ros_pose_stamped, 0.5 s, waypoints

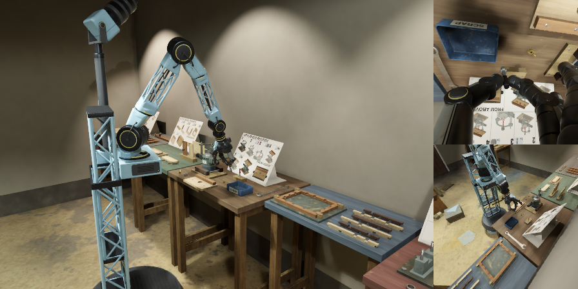R 620 28 1009, 36 20 -91, -33 94 8, 4, tips 0 -15 175, 30 94 176, 0 12 178, -30 95 177. Base. Camera -164 -1633 1564, 38 89 -23, 92 -39 -1
pose: {position: {x: 0.6196, y: 0.0275, z: 1.0089}, orientation: {x: -0.155, y: 0.965, z: 0.073, w: 0.196}}
gripper: {position: 0.0042}
thumb: {thumb_x: 0.0000, thumb_y: -0.0154, thumb_z: 0.1753}
index: {index_x: 0.0303, index_y: 0.0944, index_z: 0.1763}
middle: {middle_x: 0.0000, middle_y: 0.0122, middle_z: 0.1778}
ring: {ring_x: -0.0303, ring_y: 0.0950, ring_z: 0.1765}
base: {forward: 0.0000, left: 0.0000, turn_left: 0.000}

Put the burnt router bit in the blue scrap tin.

pose: {position: {x: 0.6631, y: -0.0434, z: 0.9569}, orientation: {x: -0.106, y: 0.960, z: 0.066, w: 0.249}}
gripper: {position: 0.0000}
thumb: {thumb_x: 0.0000, thumb_y: -0.0048, thumb_z: 0.1710}
index: {index_x: 0.0303, index_y: 0.0945, index_z: 0.1762}
middle: {middle_x: 0.0000, middle_y: -0.0044, middle_z: 0.1701}
ring: {ring_x: -0.0303, ring_y: 0.0949, ring_z: 0.1766}
